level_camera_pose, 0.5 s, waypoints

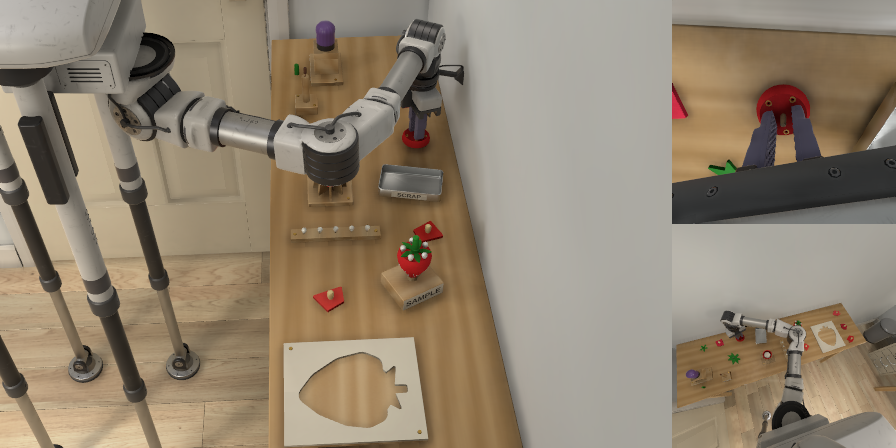R 163 1100 1330, -1 100 0, 32 0 -95, 18. Base. Camera 1133, -1 72 69, 100 1 0
R541775583499600500532500405018 B500500500

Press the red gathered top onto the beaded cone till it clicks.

R541775583500600500532500405005
